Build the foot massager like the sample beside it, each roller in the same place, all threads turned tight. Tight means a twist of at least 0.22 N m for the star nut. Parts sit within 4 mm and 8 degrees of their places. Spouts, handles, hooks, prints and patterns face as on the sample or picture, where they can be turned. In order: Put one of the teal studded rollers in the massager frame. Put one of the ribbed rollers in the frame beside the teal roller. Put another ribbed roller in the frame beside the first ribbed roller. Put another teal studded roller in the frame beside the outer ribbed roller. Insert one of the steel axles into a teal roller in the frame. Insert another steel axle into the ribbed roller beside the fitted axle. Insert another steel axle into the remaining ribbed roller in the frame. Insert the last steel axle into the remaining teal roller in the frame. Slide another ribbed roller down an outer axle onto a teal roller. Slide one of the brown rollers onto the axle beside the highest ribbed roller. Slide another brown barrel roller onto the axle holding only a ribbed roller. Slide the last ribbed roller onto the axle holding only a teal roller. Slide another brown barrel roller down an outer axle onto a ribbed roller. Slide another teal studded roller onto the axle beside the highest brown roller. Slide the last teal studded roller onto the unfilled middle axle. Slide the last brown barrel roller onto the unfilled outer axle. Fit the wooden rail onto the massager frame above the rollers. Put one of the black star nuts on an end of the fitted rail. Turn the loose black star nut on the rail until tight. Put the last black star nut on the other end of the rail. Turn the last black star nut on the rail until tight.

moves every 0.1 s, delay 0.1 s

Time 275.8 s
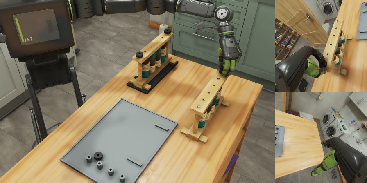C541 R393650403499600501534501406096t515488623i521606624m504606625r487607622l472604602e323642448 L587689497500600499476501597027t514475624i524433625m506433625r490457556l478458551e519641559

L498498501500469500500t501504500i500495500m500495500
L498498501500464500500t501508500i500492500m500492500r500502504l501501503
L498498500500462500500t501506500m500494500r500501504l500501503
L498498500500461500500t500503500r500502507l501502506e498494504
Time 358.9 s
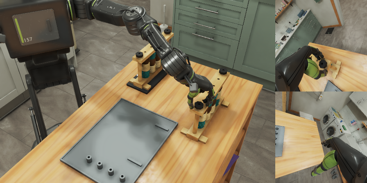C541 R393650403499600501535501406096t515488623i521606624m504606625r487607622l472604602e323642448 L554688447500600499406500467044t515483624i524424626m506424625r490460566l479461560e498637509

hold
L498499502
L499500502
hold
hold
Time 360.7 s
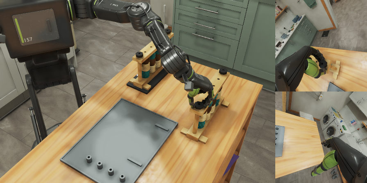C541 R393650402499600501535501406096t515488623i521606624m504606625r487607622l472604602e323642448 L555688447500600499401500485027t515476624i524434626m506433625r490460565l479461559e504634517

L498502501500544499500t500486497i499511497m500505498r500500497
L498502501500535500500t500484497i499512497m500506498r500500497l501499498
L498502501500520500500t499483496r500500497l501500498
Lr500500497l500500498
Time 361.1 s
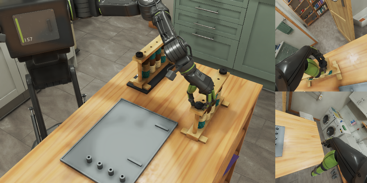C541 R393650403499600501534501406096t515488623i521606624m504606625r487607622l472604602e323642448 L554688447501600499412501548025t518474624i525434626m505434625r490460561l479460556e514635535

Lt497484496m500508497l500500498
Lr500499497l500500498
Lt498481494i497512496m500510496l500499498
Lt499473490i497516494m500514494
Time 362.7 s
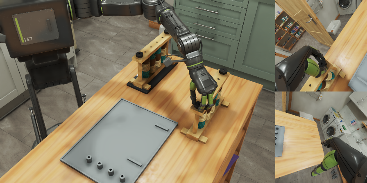C541 R393650403499600501534501406096t515488623i521606624m504606625r487607622l472604602e323642448 L554689447501600498448502586022t520472624i525436626m505435624r490457556l478458551e516638540

L499501501500507500500
L499501501500512499500t491472489
L500501501500515499500
L500501501501515500500
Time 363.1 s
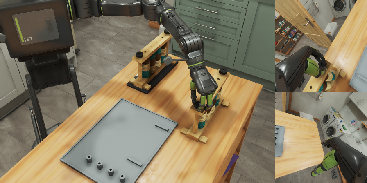C541 R393650403499600501534501406096t515488623i521606624m504606625r487607622l472604602e323642448 L554689447501600498458502591022t520472624i524436626m505435624r490457556l478458551e516639540

L500501501501510500500t490472489
hold
hold
L500501502500508500500t488472489
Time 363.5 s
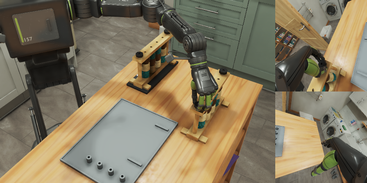C541 R392650403499600501534501406096t515488623i521606624m504606625r487607622l472604602e323642448 L554688447501600498468502595022t520472624i524436625m505435624r490457556l478458551e516640539

L500501502500515500500
L500501501500512500500
hold
Lt486472489i498515495
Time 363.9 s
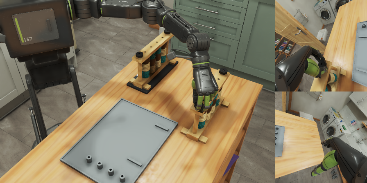C541 R392650403499600501534501406096t515488623i521606624m504606625r487607622l472604602e323642448 L554688446501600498481502598022t520472624i524436625m505435624r490457556l478458551e515642538

hold
Lt495479493i498511496m500510496
Lt496492498i499504499m500503499
Lt500501500i499498500m500499500
L500501502t499503500i500497500m500497500
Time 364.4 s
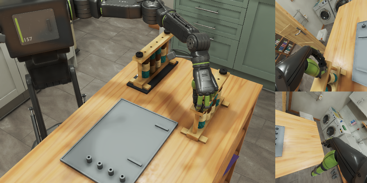C541 R392650403499600501534501406096t515488623i521606624m504606625r487607622l472604602e323642448 L554688446501600498482502598023t521473624i525436625m505434624r490457556l478458551e515642538

L500500502t499505500i500495500m500495500
L500497502t496511500i500486500m501487501r500502504l500501501
L499491501t495511500i499489500m501491501r500501504l501502505
L498483501t496506500r500501504l500501504
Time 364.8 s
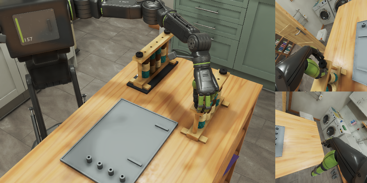C541 R393650402499600501535501406096t515488623i521606624m504606625r487607622l472604602e323642448 L555688447501600498482502598046t517484624i524423626m506423625r490458559l478460553e515642538

L497476501t498500500i499499500r500500504l500501503e498488494
L497468501r500500502l500500502
L498461501r500500502
L498459501r500500502l501500502
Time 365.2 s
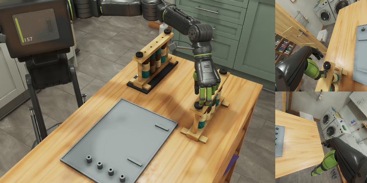C541 R393650403499600501534501406096t515488623i521606624m504606625r487607622l472604602e323642448 L554678447501600498482502598047t516484624i523422626m506423625r490458562l478460556e515638537

L498460501
L498465501l500500502
L498472501r500501501
L498481501l500500501
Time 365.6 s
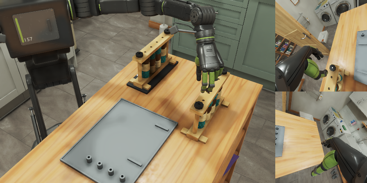C541 R393650403499600501534501406096t515488623i521606624m504606625r487607622l472604602e323642448 L554662447501600498482502598047t516484624i523422626m506423625r490458564l478461559e513631534

L498488501r500501501
L499493501r500501501
hold
hold
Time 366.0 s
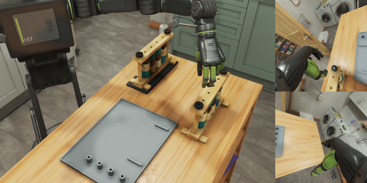C541 R393650403499600501534501406096t515488623i521606624m504606625r487607622l472604602e323642448 L555658447501600498482502598047t516484624i523422626m506423625r490460566l478461559e511629532

hold
hold
hold
hold
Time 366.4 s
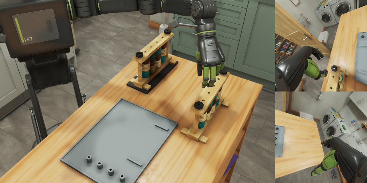C541 R393650403499600501535501406096t515488623i521606624m504606625r487607622l472604602e323642448 L554658447501600498482502598047t516484624i523422626m506423625r490460566l478461559e511629532

hold
hold
hold
hold
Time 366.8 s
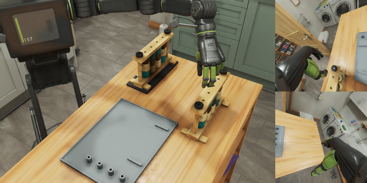C541 R393650403499600501534501406096t515488623i521606624m504606625r487607622l472604602e323642448 L554658447501600498482502598047t516484624i523422626m506423625r490460566l478461559e511629532

done
